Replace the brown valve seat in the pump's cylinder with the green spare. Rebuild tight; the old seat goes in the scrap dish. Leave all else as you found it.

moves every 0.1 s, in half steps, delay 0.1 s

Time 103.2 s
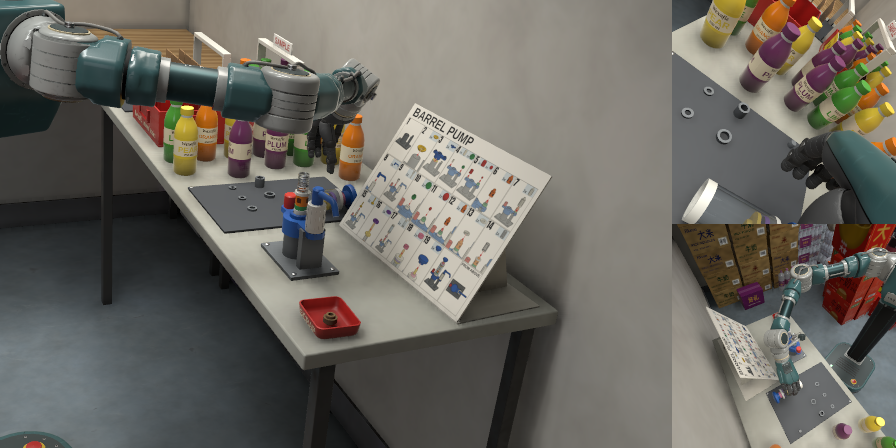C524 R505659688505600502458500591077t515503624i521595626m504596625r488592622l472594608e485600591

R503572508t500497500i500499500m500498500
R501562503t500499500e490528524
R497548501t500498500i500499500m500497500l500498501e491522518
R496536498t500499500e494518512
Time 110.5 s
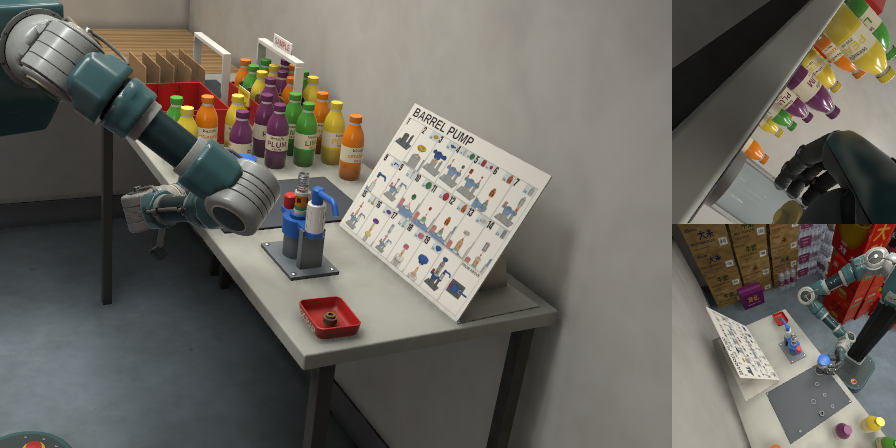C524 R463671667596494527473501596043t515515624i520573625m504573625r488573622l472569609e473636576

Rt500499500i500502500m500502500r500502500l500503500
Rt500499500i500502500m500502500r500503500l500504500
Rt500496500i500505500m500505500r500505500l500506500
Rt500492500i500510500m500510500r500511500l500515500
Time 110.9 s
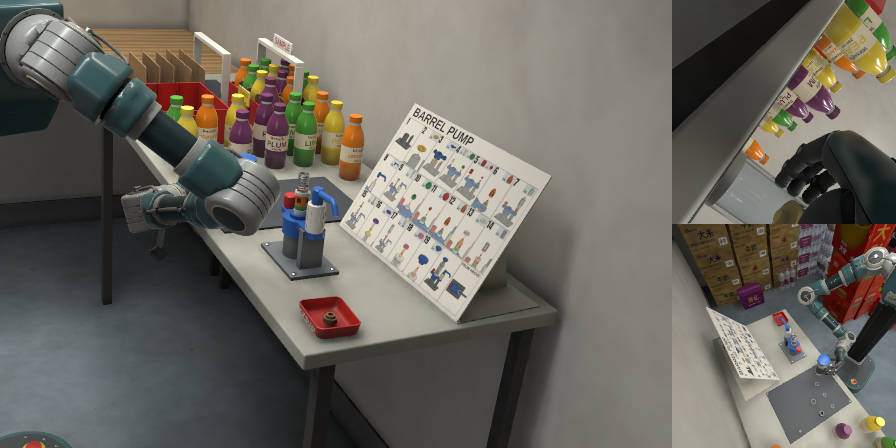C524 R463671667596494527473501596048t515513624i520575626m504575625r488576622l472572609e473636576

Rt500488500i500515500m500515500r500515500l501516500
Rt500490500i500514500m500514500r500514500l501514498
hold
R496498500500500504500t501498500l500505498
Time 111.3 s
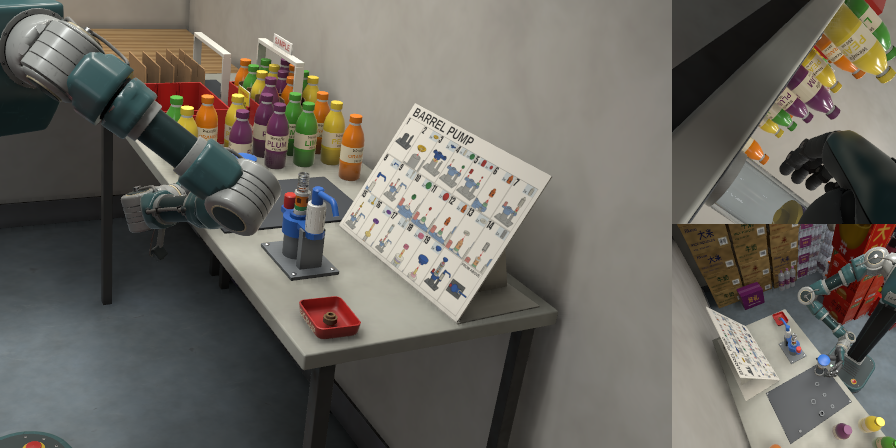C524 R463671667596494527473501596073t514502625i521590626m504590625r488591622l472590609e473636576

R492488498494500520500
R490480497491500536500
R490476497488500546500
R492476498487500547500
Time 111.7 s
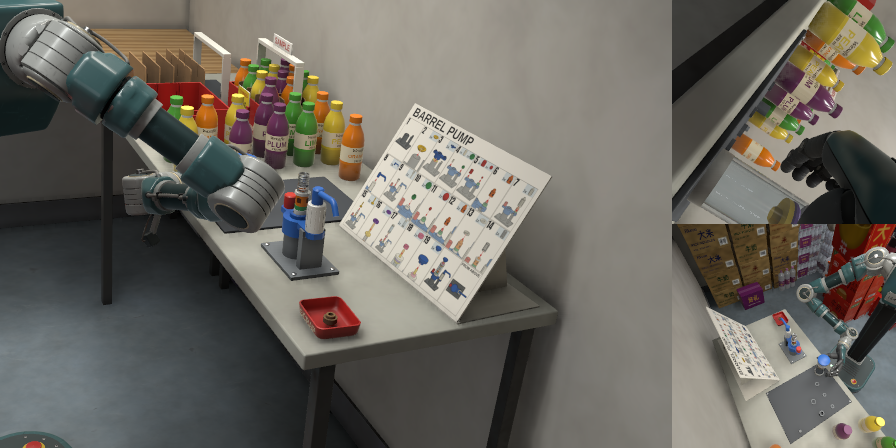C524 R462669666595513527473500596079t515500624i521593626m504593625r488594622l473593608e474634574

R494476499487500547500e522456484
R496478500486500549500e522450487
R497480501486502549500e522450484
R500480500489502548500e517450480
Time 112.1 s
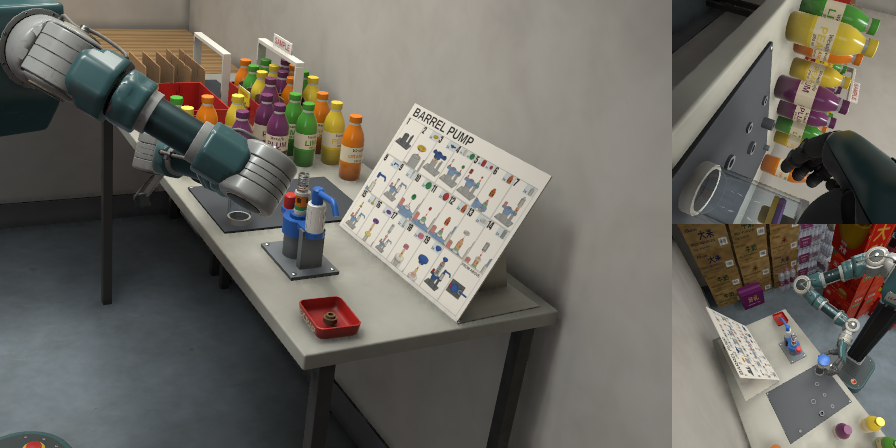C524 R461666666584548524472501596079t515500624i521593626m504593625r488594622l473594608e478625570

R502482501489500548500
R503482499486500549500
R504482500486500549500
R504482502486502549500
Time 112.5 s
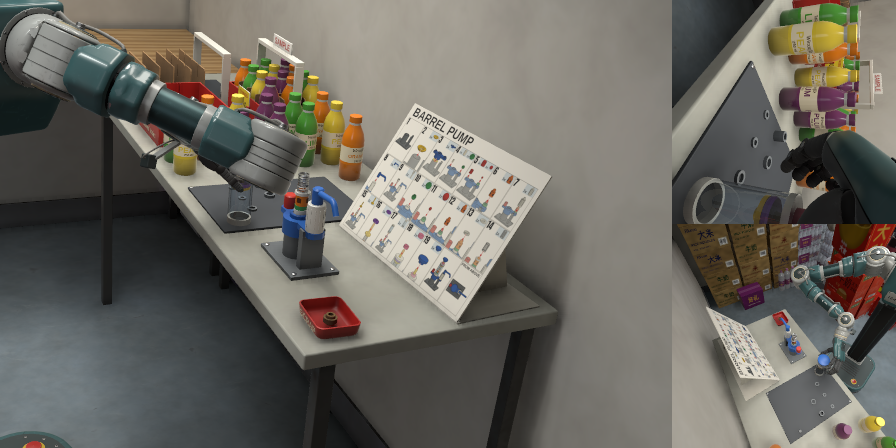C524 R461663666562576518473500596079t515500624i521593626m504593625r488594622l473594608e482615566

R506482501486502549500
R508482502488500550500
R511484501488500550500
R512488504486500549500
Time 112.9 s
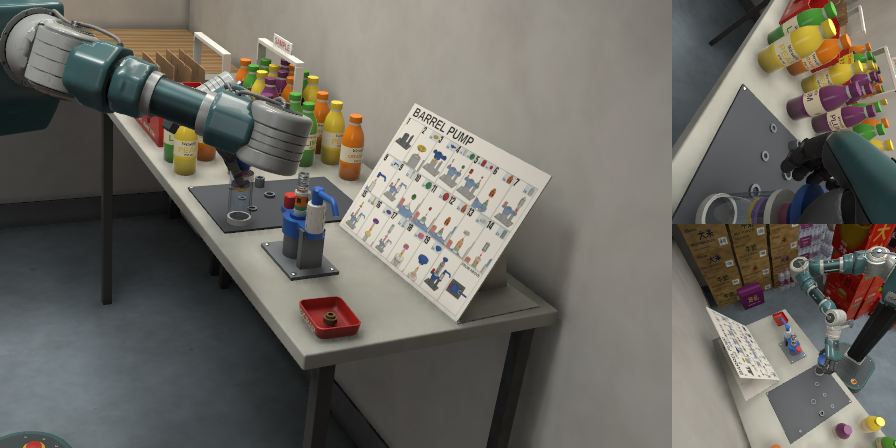C524 R462660666531595509473500596079t515500624i521593626m504593625r488594622l473594608e483606563

R513500505488500546500
R513510505491500540500
R506510501494502524500
hold
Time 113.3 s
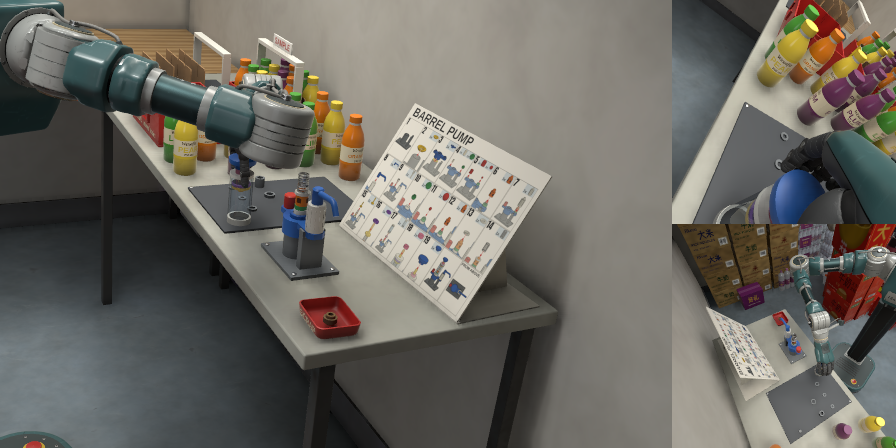C524 R464661667504600501473500596079t515500624i521593626m504593625r488594622l473594608e484603563

hold
R496500500
hold
hold
hold
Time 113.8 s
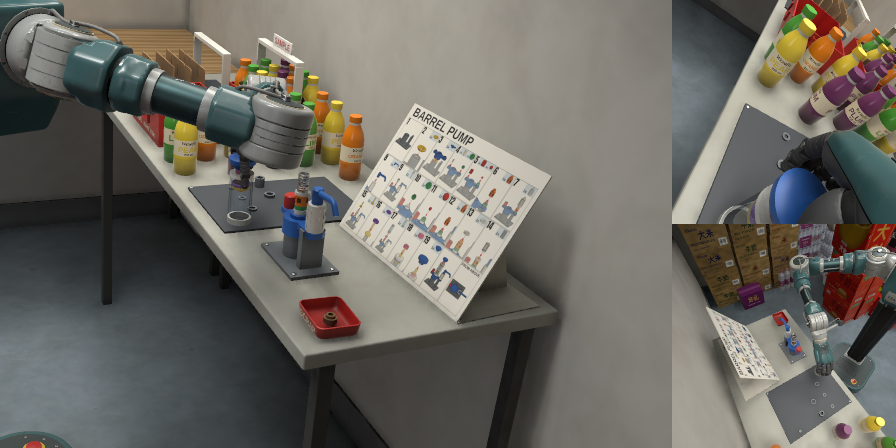C524 R464661667500600501473499596079t515500624i521593626m504593625r488594622l473594608e484603563

R496502500
hold
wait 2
R497498501t500505500i500496500m500495500r500496500l500495502
R500498500
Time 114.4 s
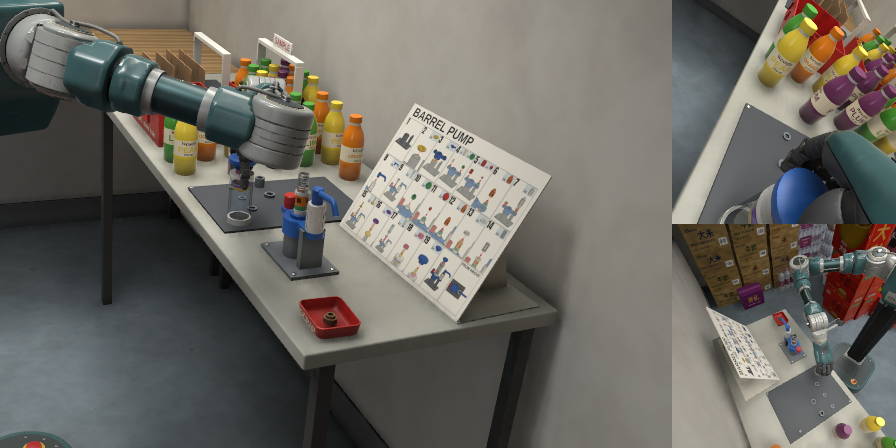C524 R464662667500600500473500596078t515500625i521593626m504593625r488594622l473593608e484603563

Ri500496500m500495500r500496500l500495501
Rt500504500i501496500m500495500r500496500l500496500
R497498501t500504500m500495500r500496500l500497500
Rt500504500i500496500m500495500r500496500l500496500
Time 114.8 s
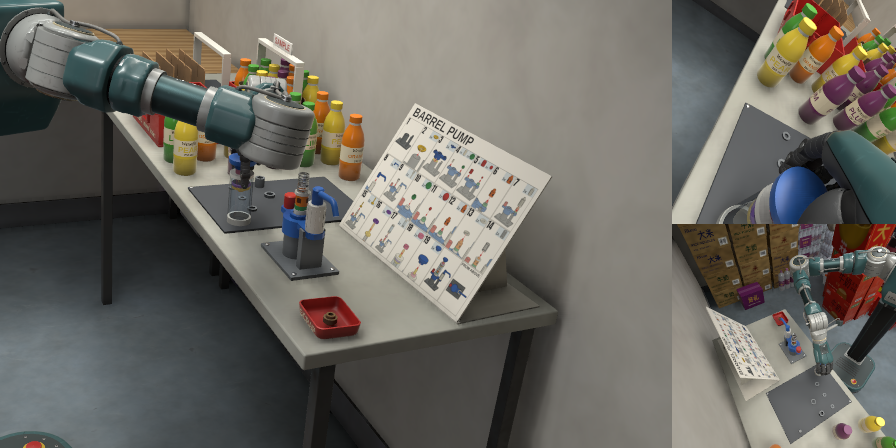C524 R464662667500600500473500596066t515506625i521588626m504586625r488588622l473586609e484603563

Rt499504500i500496500m500495500r500495500l500495500
Rt499504500i500496500m500495500r500495500
Rt500504500i500496500m500495500r500495500l500496500
Rt500504500i500495500m500495500r500495500l500496500
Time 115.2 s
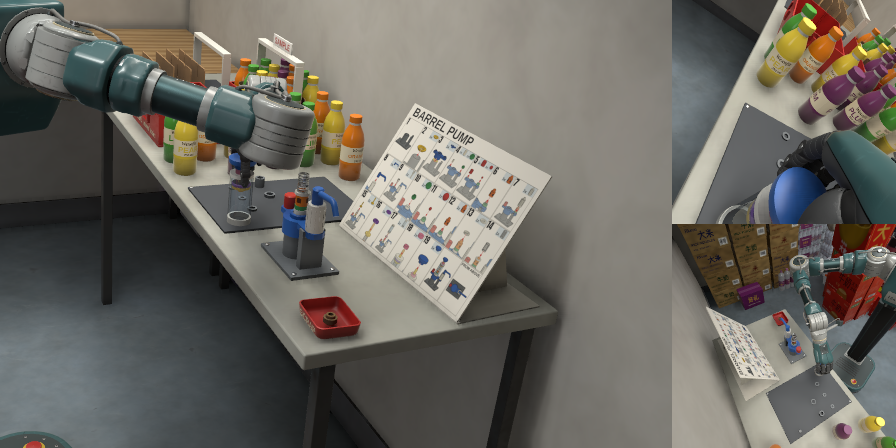C524 R464661667500600500473500596056t515511624i521583626m504580625r488582622l473581609e484603563

Rt500504500i500495500m500495500r500495500l500496500
Rt500504500i500495500m499495500r500495500l500496500
Rt500504500i500495500m499495500r500495500l500496500
Rt500505500i500494500m500495500r500495500l500496500
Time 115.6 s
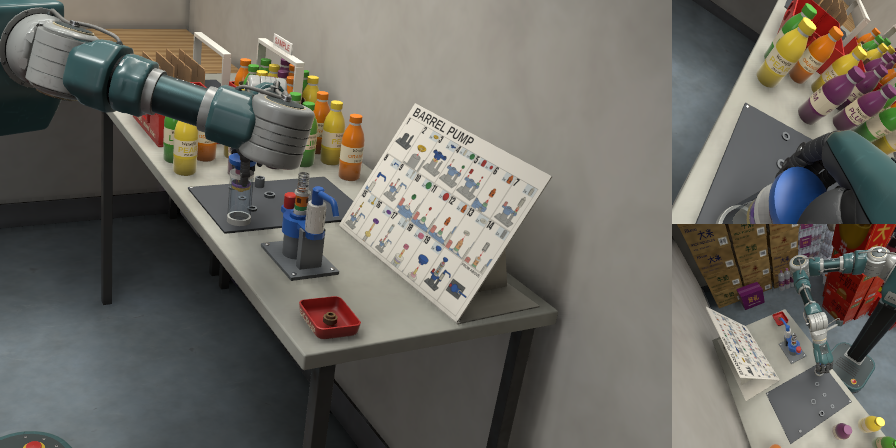C524 R464661667500600500473500596046t515515625i521577626m504574626r488576622l473575609e484603563

Rt500499500i500494500m500500499r500495500l500496500
Rt500502500i500499500m500499500r500494500l500496500
Rt500508499i500498499m500498499
R497498501t501515498i500495499m500496499
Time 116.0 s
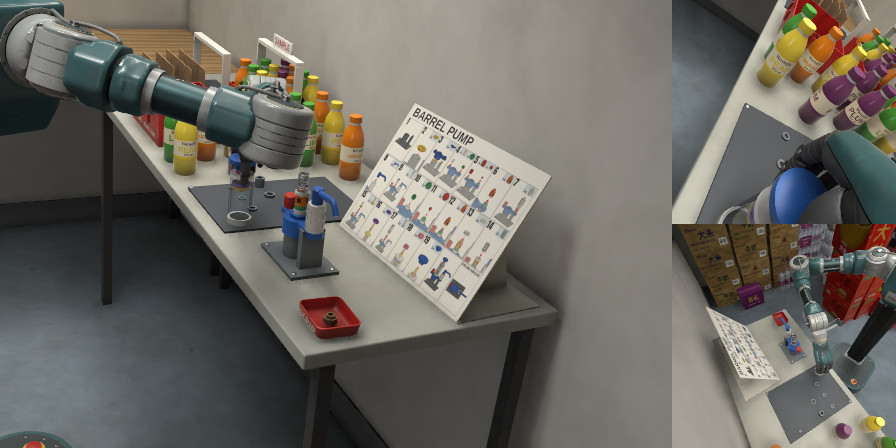C524 R464661667500600501473500596044t515514625i521574626m504573626r488569622l472570609e484603563

R497488501t501517497i499493498m500495498
R498472499500496500500t501515498i499492499e502486501
R503450495500482500500t500513498m501493499r500498500l500499500e503478499
R509432487498464499500t500512498e503476499
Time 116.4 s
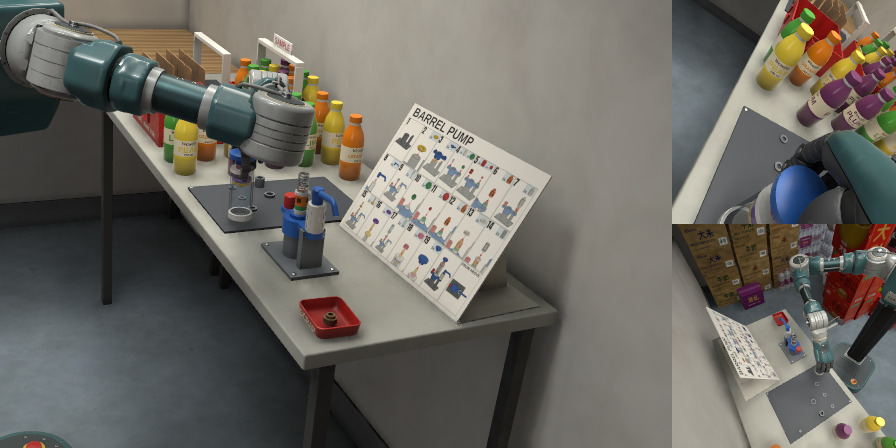C524 R464658666500600500471500596042t515517624i521574626m503573625r488568622l472570609e484602563

R522422475498442499500t500514498i500491499l500499500e503476499
R529418465499424502500i500491498m500493498
R533420461501416503500t501515498
R535428462501414503500
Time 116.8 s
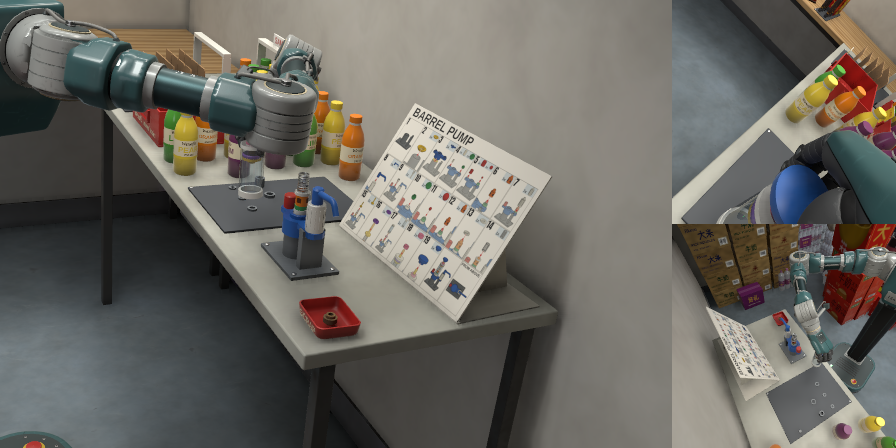C524 R469644662501600499438501578042t515517624i521573626m504573626r488566622l472569609e485597563

R536438460500412500500
R537442458500412500500e507482553
R538444456500414500500e506472550
R539448455498416499500e504466549
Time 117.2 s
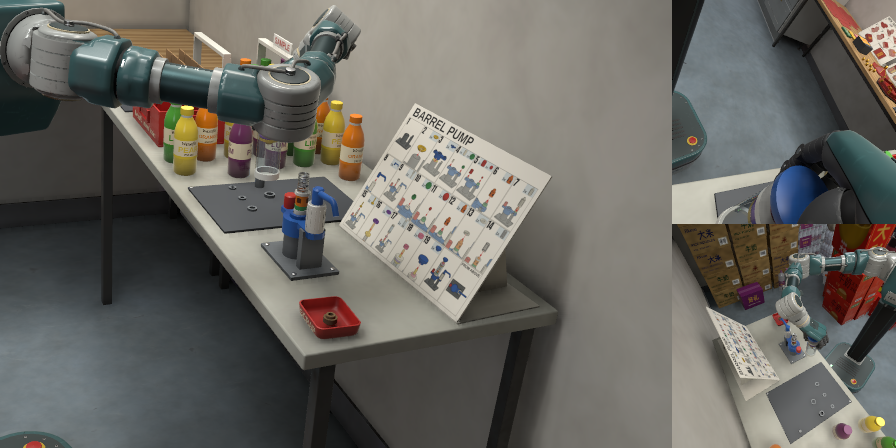C524 R478631653500600501403500526041t515517625i521573625m504573626r488566622l472569609e486594572

R537456458498428499500
R531464466498442499500
R527470469496450498500e493404514
R531468466496452498500e484372510
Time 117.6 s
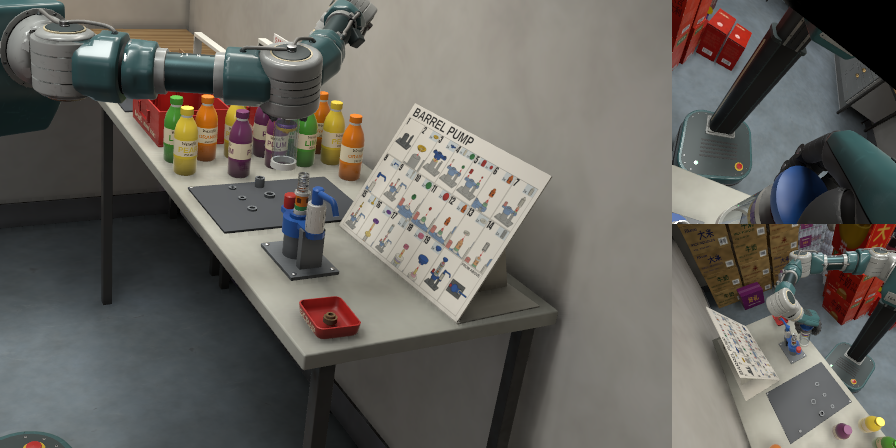C524 R487621644499600501405500469041t515517625i521573625m504573626r488566622l472569609e487587579

R537468458501452498500e474372507
R538474456501456498500e472400506
R531490466498468499500e481446506
R518506478498480499500e495484506
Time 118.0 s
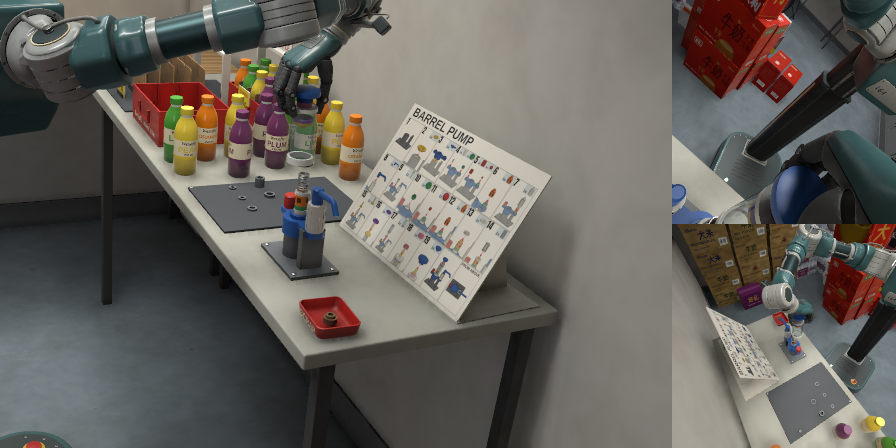C524 R494616637500600501418500443041t515517625i521573625m504573626r488566622l472569609e482562580

R507510490498490499500e501502503
Re501502503
hold
hold
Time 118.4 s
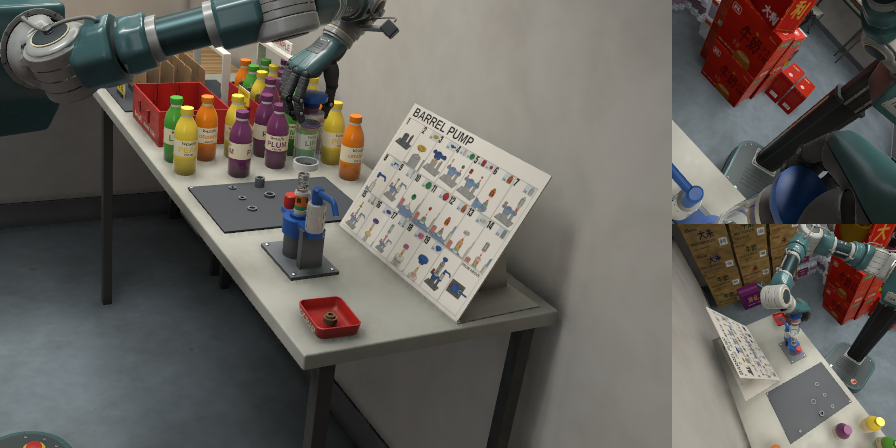C524 R497617634500600500424500435041t515517625i521573625m504573626r488566622l472569609e481560580

hold
R497502501
R497516501
R500532500499500502500t500515497
R500544500
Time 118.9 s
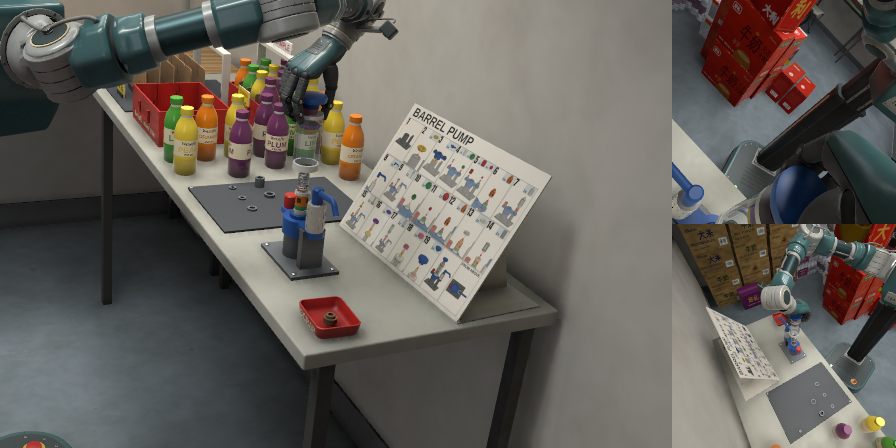C524 R497618634500600500424500435041t515517625i521573625m504573626r488566622l472569609e481561580

R498550499e507520508
R496552498e505516507
R496550500
R496544500
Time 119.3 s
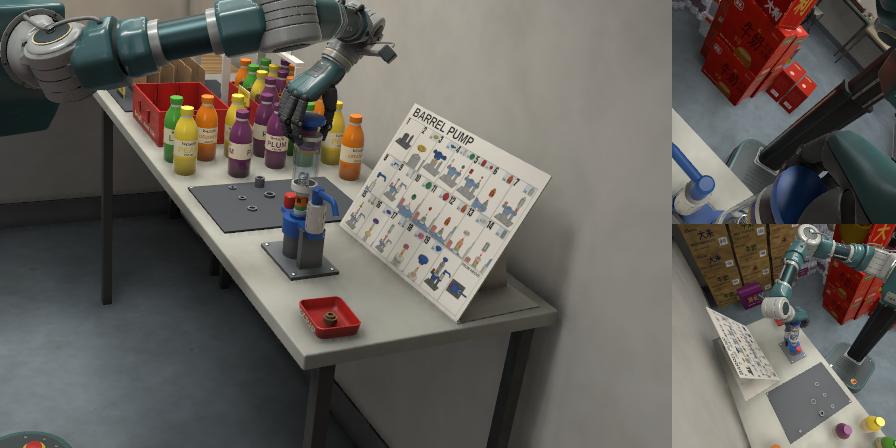C524 R497629634499600499424499435041t515517624i521573625m503573626r488566622l472569609e483565581

R497538501
R498526499
R498516499
R496510500
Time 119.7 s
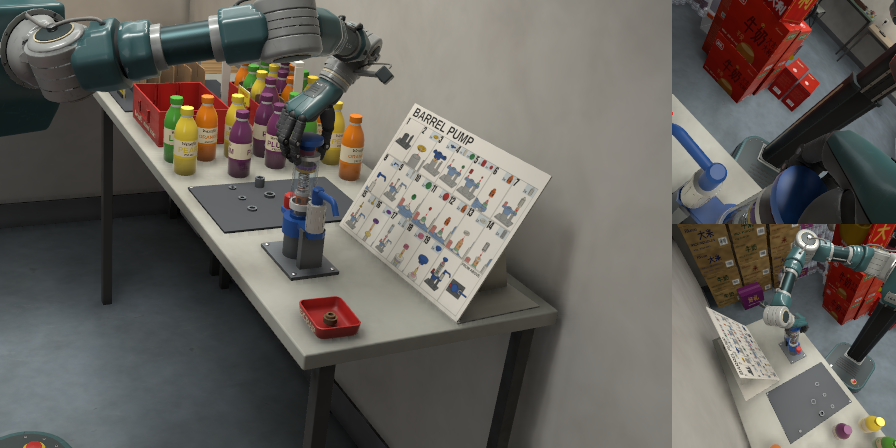C524 R497638634499600499424499435041t515517624i521573625m503573626r488566622l472569609e484569582

R496510500
hold
hold
hold
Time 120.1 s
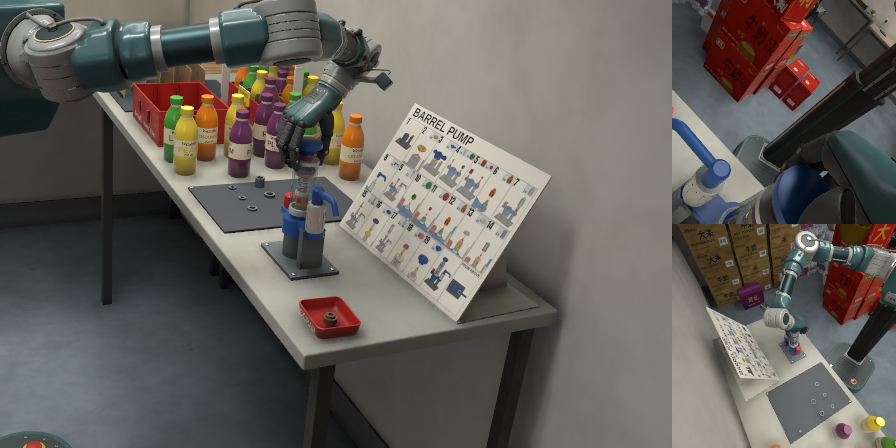C524 R497640634499600499424499435041t515517624i521573625m503573626r488566622l472569609e484570582

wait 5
R495498497
hold
hold
hold
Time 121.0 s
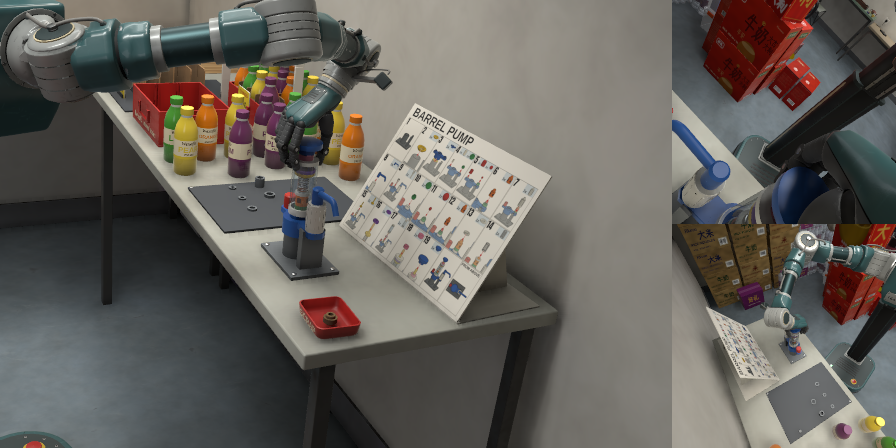C524 R497640634499600499424499435041t515517624i521573625m503573626r488566622l472569609e484570582

R496500500
R496502500
R496504498
R496504498
R497496501
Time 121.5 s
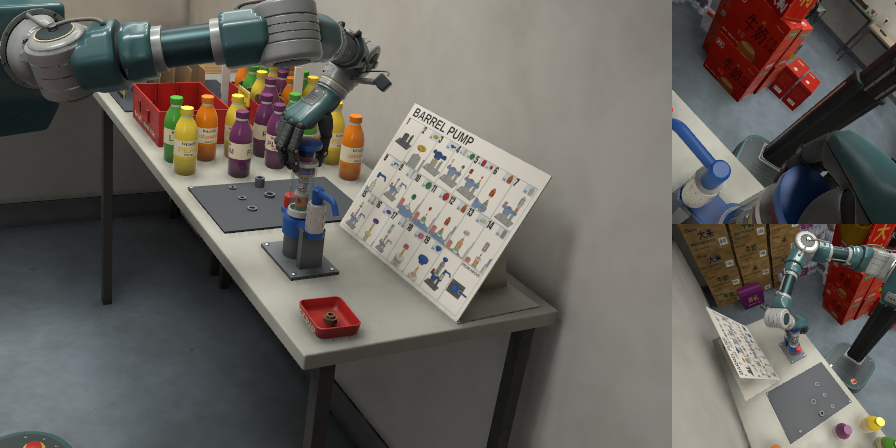C524 R496640634499600499424499435041t515517624i521573625m503572626r488566622l472569609e484570582

R497496501
hold
Rt500515498m501493498
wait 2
R498498499498506499500t501520496i499490498m501491497
R496500498498528499500t502531492i499484496m501488496
R496500498500552500500t503536489i499481495m501487495
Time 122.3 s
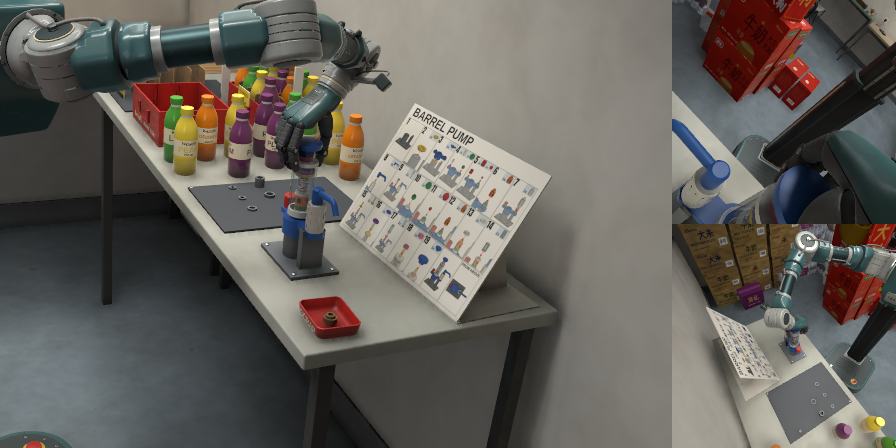C524 R496640634499600499424499435041t515517624i521573625m504573626r488566622l472569609e484570582

R496502498502574501500t503536489i499480495m500486495l500499500
R495502497500590500500t504536489r500499500
R494502499500596500500
R494502499501596498500m501485495
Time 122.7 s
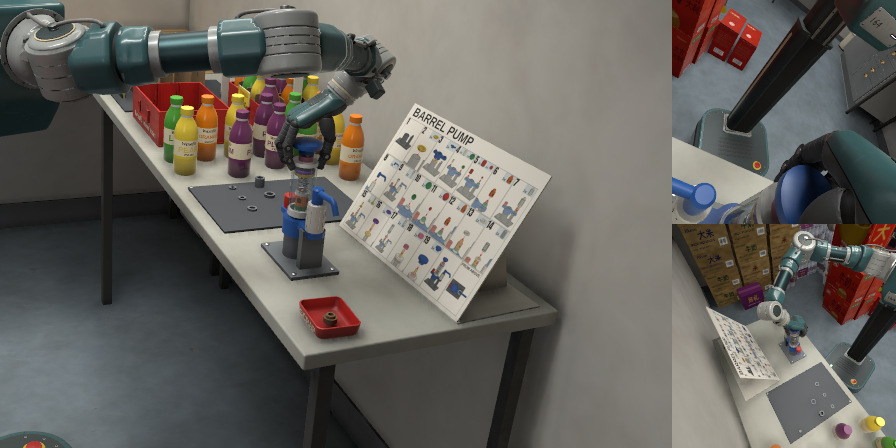C524 R496640633499600500402499482040t514518624i521573625m504573625r488566622l472568609e485573573

R494502499501598498500
R496502500500598500500
R496502500500596500500
R496502500500596500500
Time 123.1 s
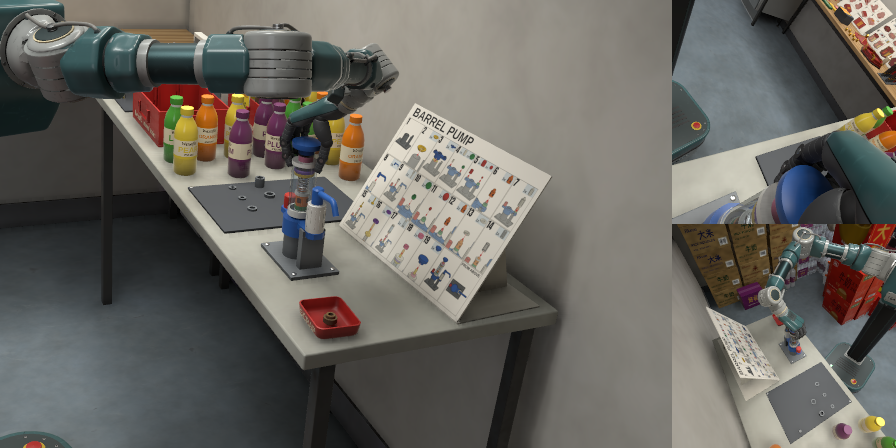C524 R496640634499600500414499551040t514518624i521573625m504573625r488565622l472568609e482577554

R496502498499598497500
R496502498499598497500
R496502498501598498500
R498502499501598498500
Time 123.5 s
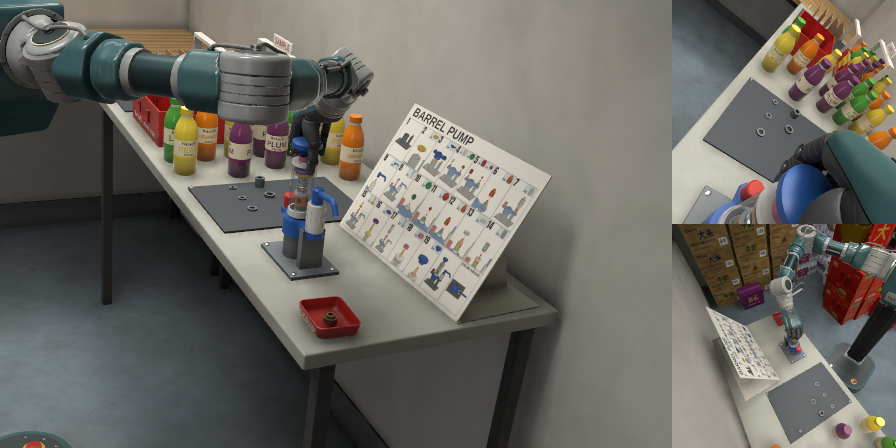C524 R496640634500600500468500595040t514518624i521573625m504573625r488565622l472568609e475581537

R497504501498596499500
R497504501498596499500
R497502501497598496500
R498502499497598496500
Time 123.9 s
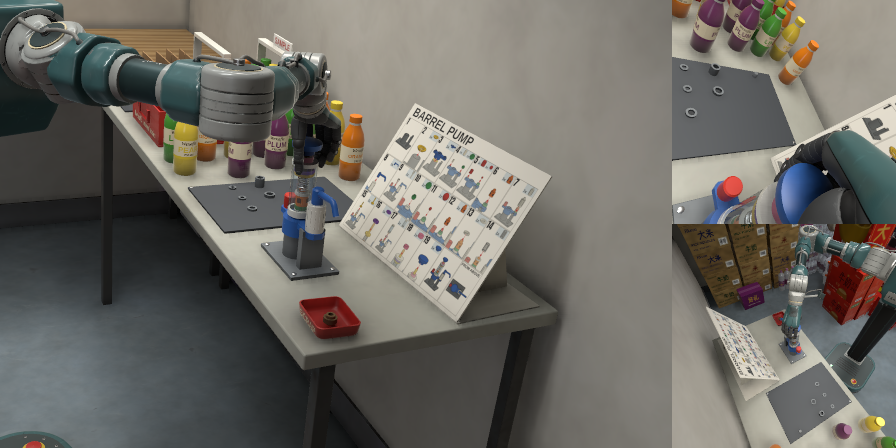C524 R496640634500600501538499593040t514519624i521573625m504573625r488565622l472568609e471584531

R498502499498598499500
R500502500498598499500
R500502500498598499500
R498502499498598499500
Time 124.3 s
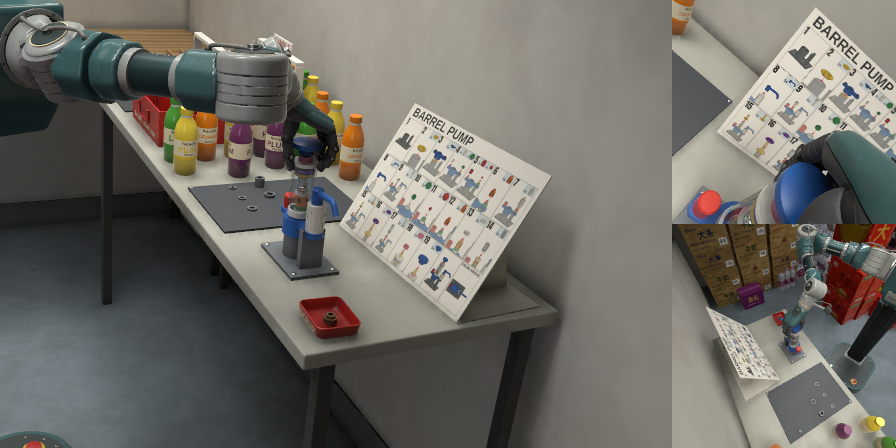C524 R496640635501600501589499545040t515518624i521573625m504573625r488565622l472568609e476579540

R498502499496598498500
R499502497496596498500
R499500497498596499500
R499500497498598499500
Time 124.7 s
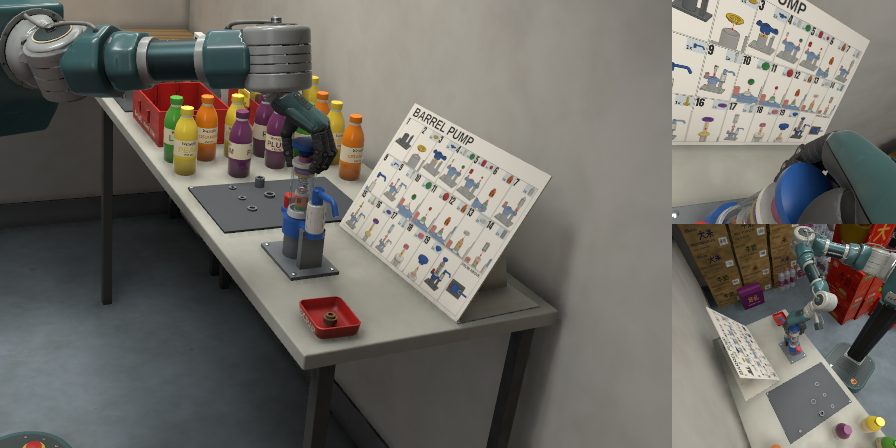C524 R497641634501600500597499476040t515518624i521573625m504573625r488565622l472568609e483574560

R499500497498596499500
R497500496498586499500
R497502496498570499500
R497502496500542500500
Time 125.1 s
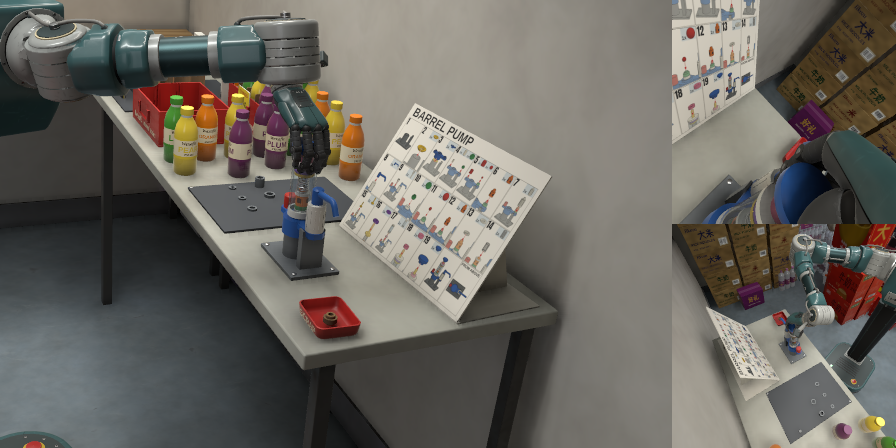C524 R497641634501600499560498420040t515518624i521573625m504573625r488565622l472568609e485576575

R496500498500516500500
hold
hold
R498502499499500502500t502522495i499488497m500491497e498488504
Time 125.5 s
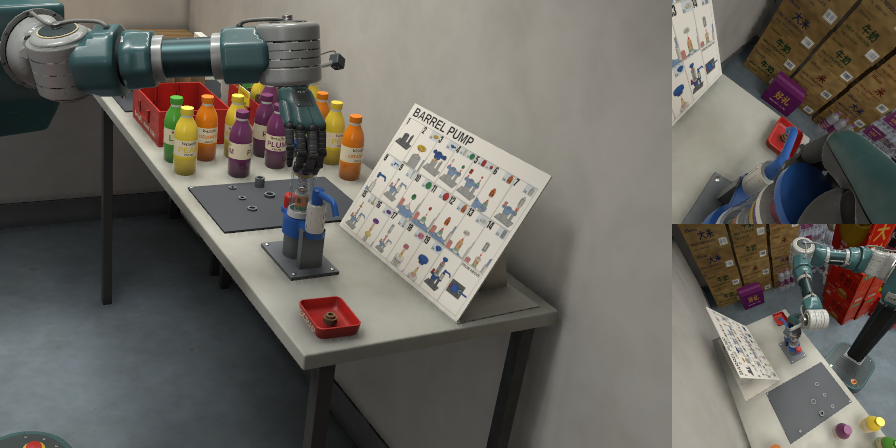C524 R497641634501600499543498410040t515518624i521573625m504572625r488565622l472568609e486577578

Rt500504500i500498500m500498500e497484505
Rt500499500i500501500m500501500r500501500l500501500
R496502498500496500500t500499500i500502500m500502500r500502500l500502500e496484503
R497502501500474500500t500499500i500502500m500502500r500503500l500503500e493468496
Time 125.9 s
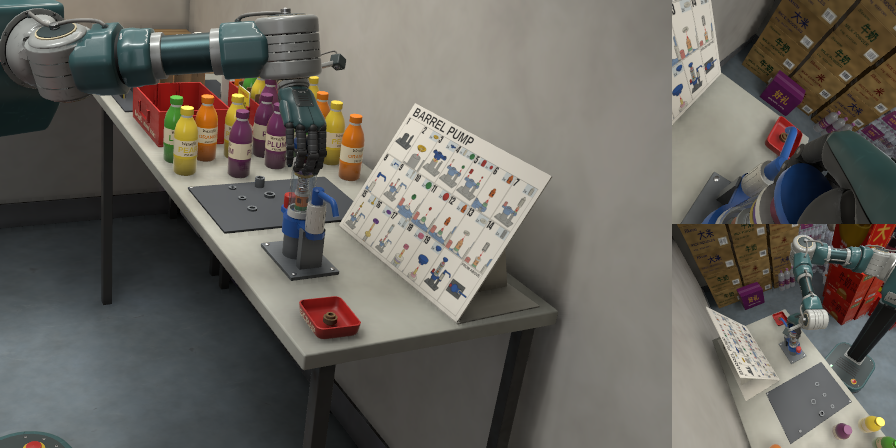C524 R497641634500600499543498410043t515516625i522574626m504573626r488565622l472568609e485575578

R497500501500448500500t500499500i500503500m500503500r500503500l500503500
R496498500499420502500t500495500i500507500m500507500r500510500l500510500e495484457
R496498500499400502500t500493500i500509500m500509500r500513500l500516500
R495498502499390502500r500513500
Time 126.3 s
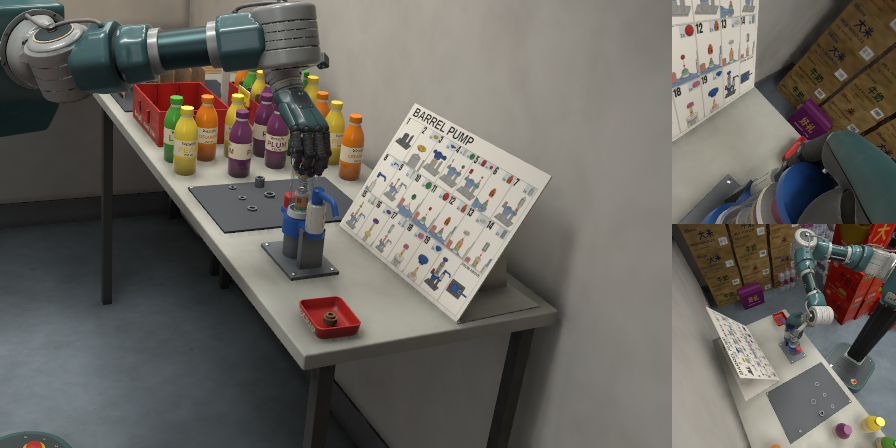C524 R497641634500600498571499430050t515513625i522578626m503577626r488570622l472573610e484570574

R495498502501388503500t500498500r500509500
R496498503502388501500
R496500500502390501500
R496500500501394503500t500501500
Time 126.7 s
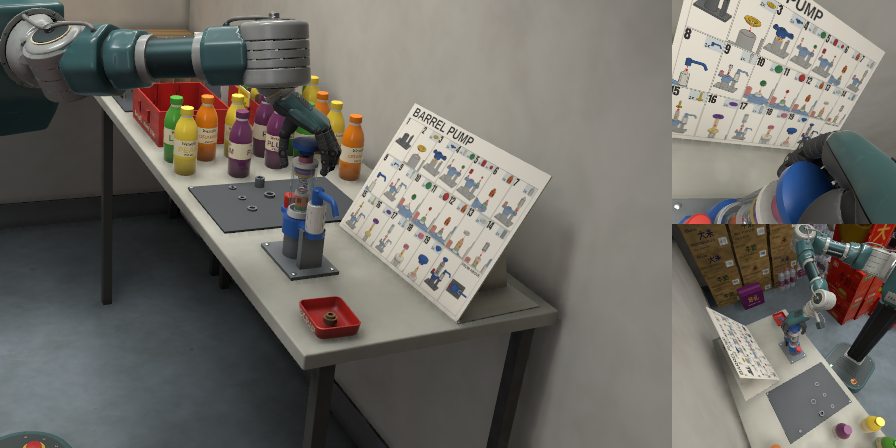C524 R496641634500600498600500504061t515508624i522585626m503584626r488584622l472586609e481574553

R496498498501398503500
R496498498502404501500
R498498499502412501500
R498498499502418501500
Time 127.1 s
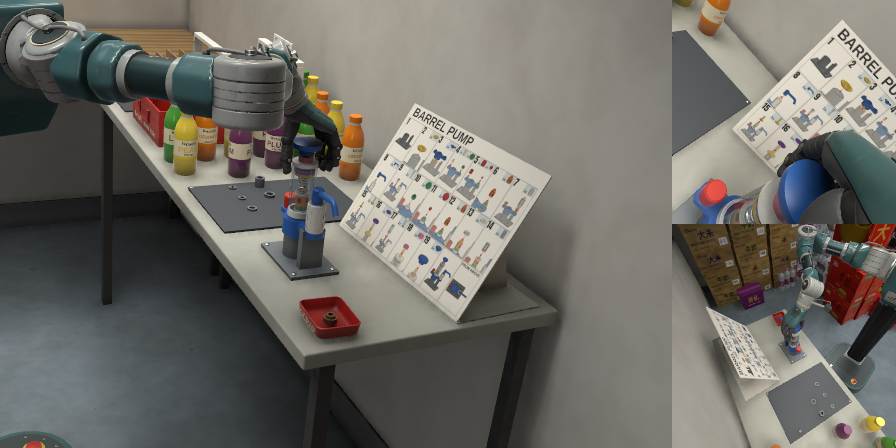C524 R496641634500600497570502572060t515509624i522585626m503584626r488585622l472586609e474582535

R498498499503420504500
R498498499503420504500
R497496501502418501500
R497498501503416499500e518486531
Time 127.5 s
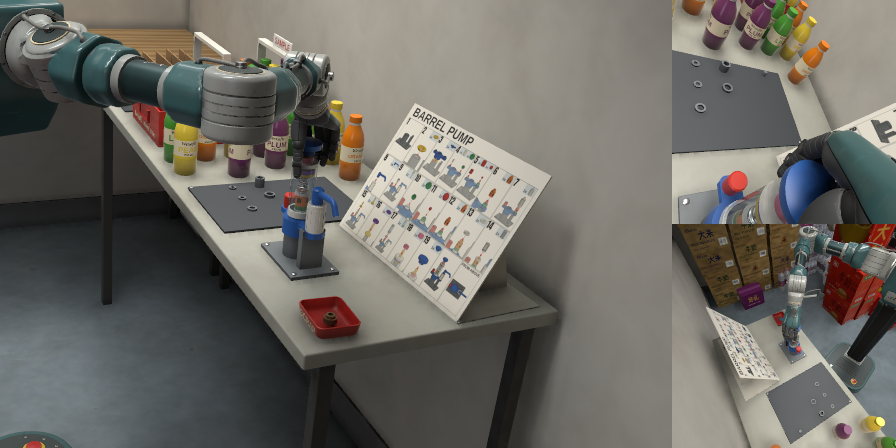C524 R496641634500600498517502598060t515509624i522585626m503584626r488585622l472586609e472584532

R496498498502414501500
R498496499500406500500
R496498498500396500500
R497498501502390501500e537486591
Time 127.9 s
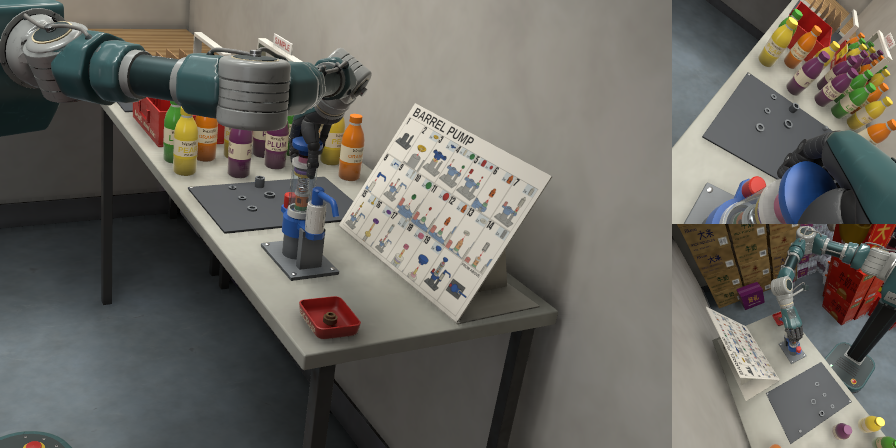C524 R496641633501600498455502589060t515509624i522585626m503584626r488585622l472586609e477582540

R497498501501388503500
R497496501499388502500
R496498498500388500500e522492599
R498500499498388499500
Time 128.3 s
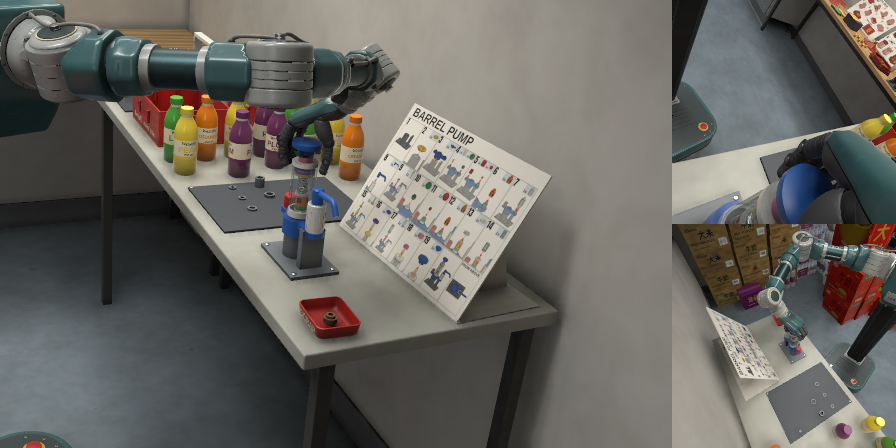C524 R496641634500600500404500529060t515509624i522585626m503584626r488585622l472586609e484580560

R498500499498388499500e507488587
R498500499498402499500
R500498500498424499500
R498498499498452499500
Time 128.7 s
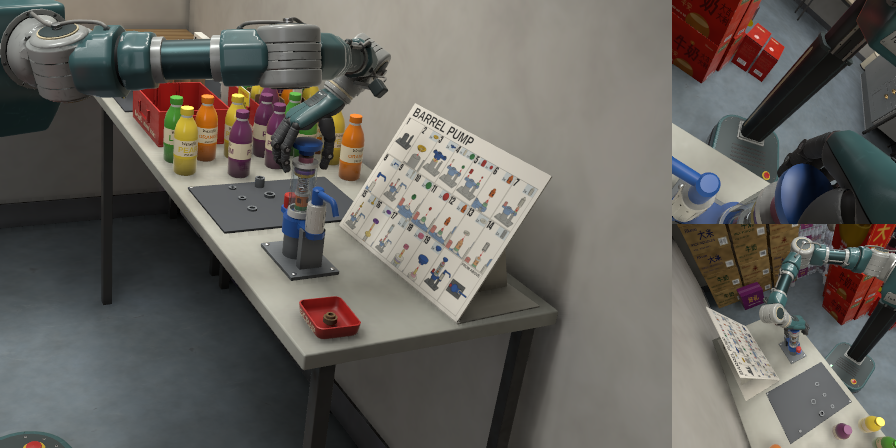C524 R496641634500600500412500452060t515509624i522585626m503584626r488585622l472586609e486577576

hold
hold
Rt500501500i499499500m501499500r500499500
Rt500507500i499494500m501493500r500494500l500494500
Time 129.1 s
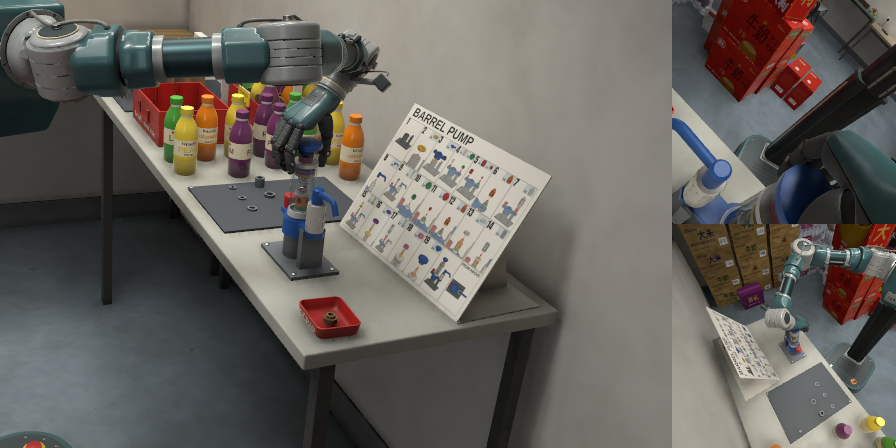C524 R497641634500600499424499435060t515509624i521585626m504584626r488585622l472586609e486577579

Rt500512500i500488500m500488500r500488500l500489500
Rt500511500i500488500m500488500r500488500l500489500
Ri500488500m500487500r500488500l500490500
R496500498501518498500t500502499i500499499m500499499r500495499l500495500
